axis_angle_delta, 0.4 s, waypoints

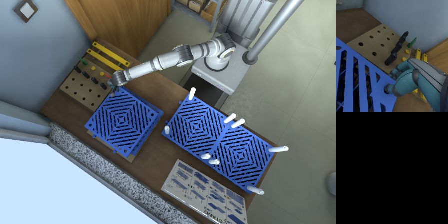R 539 -389 87, 16 19 -97, -9 -97 -21, 12, tips 11 28 104, 17 51 104, 4 53 105. Base. Camera 700 88 1264, -18 -13 -98, -56 83 -1

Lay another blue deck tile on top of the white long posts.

position: -2.6 5.4 0.1; rotation: 0.00 -0.01 -1.00 23.7; gripper: 0.0; thumb: 0.5 1.6 -0.5; index: 0.1 -0.8 -0.2; middle: -0.1 -0.7 -0.3
base: 0.0 0.0 0.0
